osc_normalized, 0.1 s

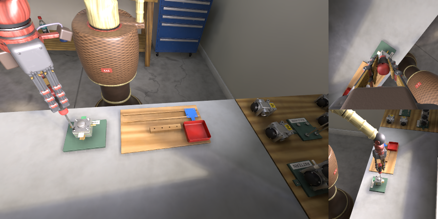R 636 -53 252, 0 -3 -100, -76 -65 2, 31. Camera 952 172 601, -61 17 -77, 12 98 13

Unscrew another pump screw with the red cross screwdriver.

[0.000, 0.002, 0.000, 0.000, 0.000, 0.356, 0.67]
